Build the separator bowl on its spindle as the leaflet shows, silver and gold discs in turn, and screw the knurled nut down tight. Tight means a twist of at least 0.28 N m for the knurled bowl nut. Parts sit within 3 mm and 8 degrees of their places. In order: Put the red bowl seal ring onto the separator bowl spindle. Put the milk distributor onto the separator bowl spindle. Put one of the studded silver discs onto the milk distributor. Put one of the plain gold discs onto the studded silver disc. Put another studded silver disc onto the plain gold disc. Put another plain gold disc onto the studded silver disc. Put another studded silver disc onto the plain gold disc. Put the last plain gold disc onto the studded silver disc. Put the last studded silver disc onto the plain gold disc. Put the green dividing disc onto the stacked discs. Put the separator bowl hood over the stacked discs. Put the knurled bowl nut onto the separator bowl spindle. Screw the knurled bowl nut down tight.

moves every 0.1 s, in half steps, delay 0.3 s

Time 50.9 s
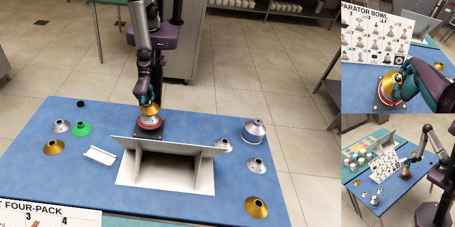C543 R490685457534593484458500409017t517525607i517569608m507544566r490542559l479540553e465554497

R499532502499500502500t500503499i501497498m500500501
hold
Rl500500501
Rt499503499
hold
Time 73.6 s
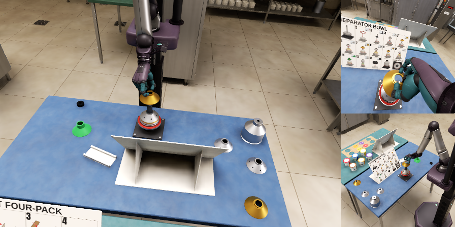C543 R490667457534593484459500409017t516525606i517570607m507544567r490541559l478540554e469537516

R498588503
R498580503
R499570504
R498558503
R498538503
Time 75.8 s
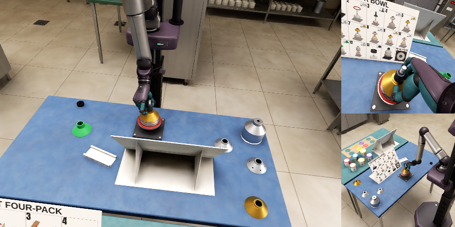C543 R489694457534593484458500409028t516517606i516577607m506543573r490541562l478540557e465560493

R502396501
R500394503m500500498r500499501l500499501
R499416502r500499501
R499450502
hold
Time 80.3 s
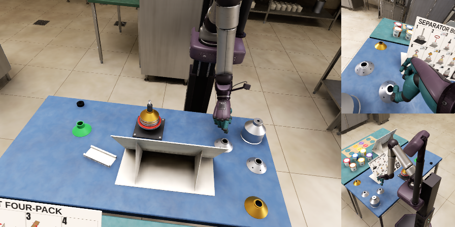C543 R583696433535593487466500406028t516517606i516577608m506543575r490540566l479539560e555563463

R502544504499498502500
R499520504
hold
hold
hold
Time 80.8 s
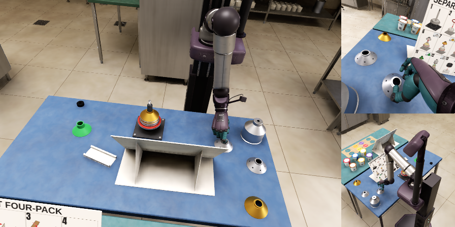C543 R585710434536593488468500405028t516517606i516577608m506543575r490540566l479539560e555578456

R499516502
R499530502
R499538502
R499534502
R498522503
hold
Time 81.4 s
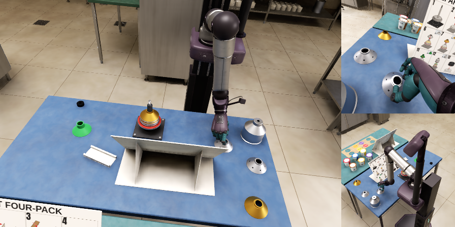C543 R585715434535593488468500405028t516517606i516577608m506543575r490540566l479539560e555583454

hold
hold
Rt501505500i501494500
Rt501508500i500495500
Rt500503500i500497499m500500498r500500499l500500499
Rt500501500i500496500m500500499r500500501l501500500
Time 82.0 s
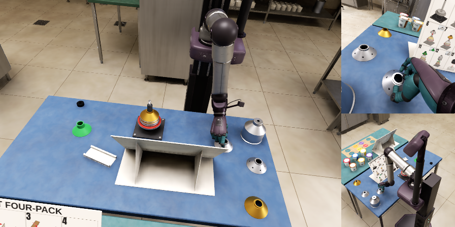C543 R585717434535593488468500405027t516517606i516576608m506543575r490540566l479539560e555586453

Rt501506500i501495500r500500501
Rm500500501
Rt500499500i500499500
Rt500500499i500497499m500500499r500500499l500500499
Rt500501498i501496498m500500497r500500497l500500498
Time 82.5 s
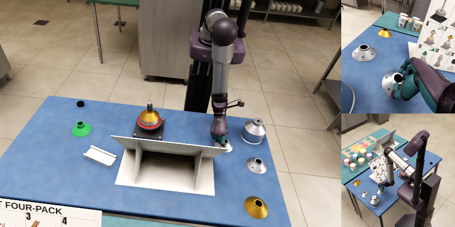C543 R585717434535593488468500405017t517524607i517569608m506543573r490540566l479539559e555586453

Rl500500497
R500496503t500504499i501495499m500500497r500500497
R499478502t500505499m500500497r500500497l500500497
R495456504t500505498i500494498m500500497r500500497
R481426505500502500500t500507498i500493498m500500497r500500497l501501498
R461406511500506500500m500500497r500500497l501501498
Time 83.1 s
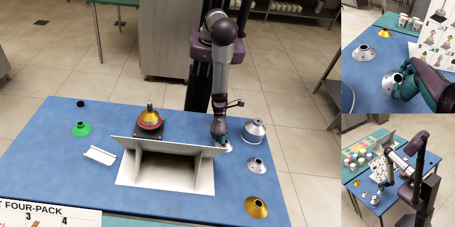C543 R585717434535593488468500405017t517524607i518568608m506544570r490540562l479539556e555585453

R434402517501514498500t500506498m500500497l500501498
R409412526501524498500t501504498i501496498r500501498
R391426530500532500500t501505498i501495498m500501498l500501499
R384436532500536500500i501494498r499501499l500501499
R382440533500540500500i501495498r499501499
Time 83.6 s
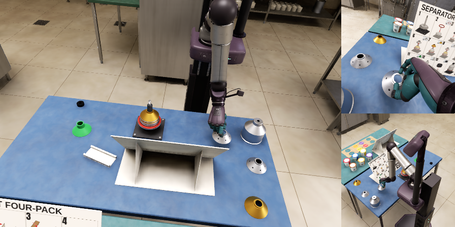C543 R577700436535593486463500407017t517524607i517568608m506544565r491540558l479540553e552570460

R380442534498542499500t500504498r499502499
R380442534498546499500t500503498i501496498m500500501r500501500l500500501
R380442534500546500500m500500502r500500501
R382440533500546500500r500500502
R382440533500546500500l501499501
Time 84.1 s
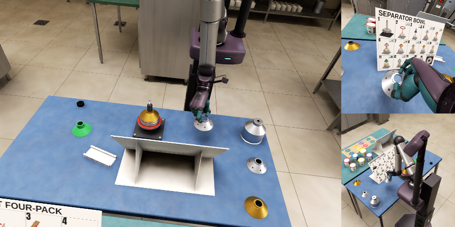C543 R552687442530593477439500421017t517524607i517568608m506545564r490542557l478541552e541555473

R383440534500546500500m500500501r500500501
R382442533500544500500
R382446533500542500500i500495498
R377452532500538500500
R376464533500534500500t500502499
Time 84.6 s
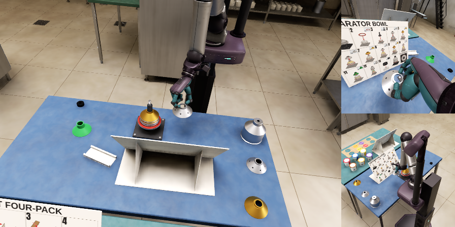C543 R525674448520593468415500447017t517524607i518569608m506544566r490542559l479540553e537541489

R378476535502528501500
R391490530502518501500
R412496526
R445500516
hold
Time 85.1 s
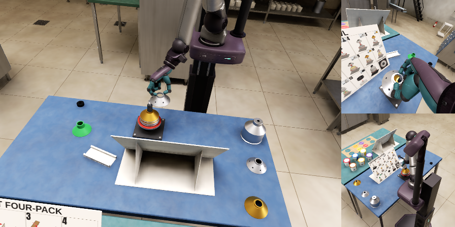C543 R498666455512593464404501471017t517524607i517569608m506545566r490542559l479540553e535535501

R495500504
hold
hold
R500526503
R500556503
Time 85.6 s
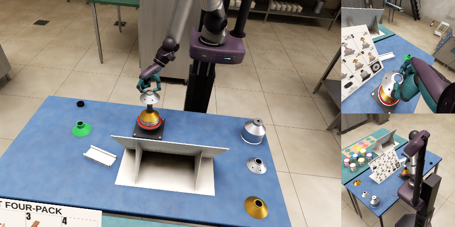C543 R489666457511593464404500473017t517524607i517569608m506545566r490542559l479540553e529536504

R500582500
R500588500
R502584501
R500576503
R500564503
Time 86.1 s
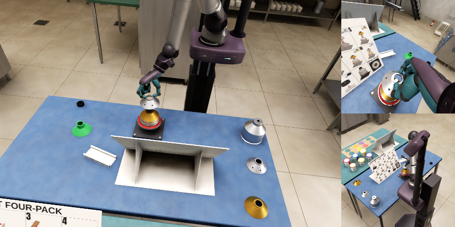C543 R489676457511593464404501473017t517524607i517569608m506545566r490542559l479540553e524541499

R500554503
R500534503
hold
hold
Rt499503499
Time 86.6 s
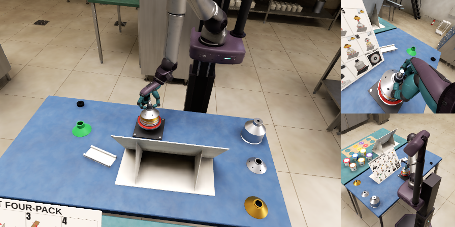C543 R489692457511593464404501473017t518524607i517568608m506545566r490542559l479540553e512557489

Rt498504498
Rt499503499m500500499r500500499
Rt500501500i500499500m500500499r500500499
Rt500499500i500501500m500500501r500500501
Rt500496500i500503500m500500501r500500501
Rt499494500i499506500
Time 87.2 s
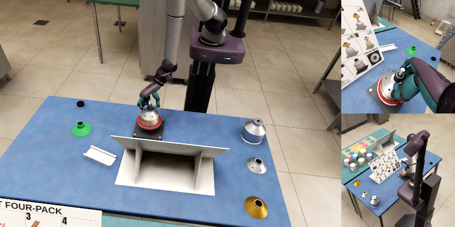C543 R489692457511593464404500473017t517524607i517568608m506545566r490542559l479540553e512558488

Rt499494500i499508500m500499503r500500502l500500502
Rm500499505r500498503l500498503
Rm500500505r500498504
R500494503m500500504l501499503
R500468503r500500502
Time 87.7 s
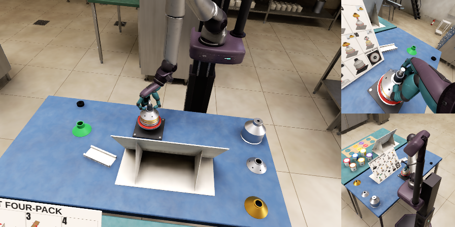C543 R489692457511593464404501473026t517518607i516574608m506544567r490542560l479540554e512558488

R502438501m500500503r500500502
R502410501l500500501
R508402499m500500501
R526418492l500501501
R549446485m500500499
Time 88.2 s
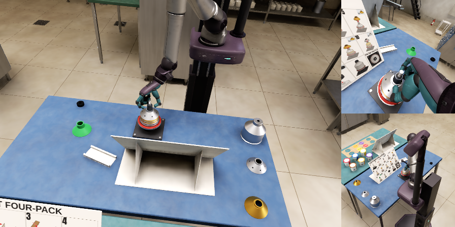C543 R489688457511593464404500473029t517516607i516577608m506544574r490540565l479538558e515554491

R579478473
R602498462
R617512456500496500500
R623518455499492502500
R624522457500486500500
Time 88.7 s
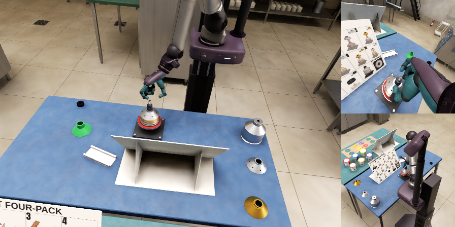C543 R498673454511593464404500473029t517516607i516577608m506544574r490540565l479539559e532540494

R624522457500482500500
R623522455500478500500
R623524455500474500500
R622524450500472500500
R620524449498470499500
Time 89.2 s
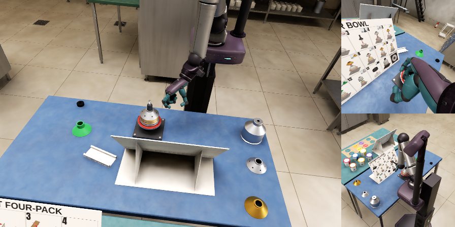C543 R522677445513593465406500466029t517516607i516577608m506544574r490540565l479539559e543543484

R618524442498468499500
R615524439498468499500
R612524433500466500500
R609524430500466500500
R607524426500464500500
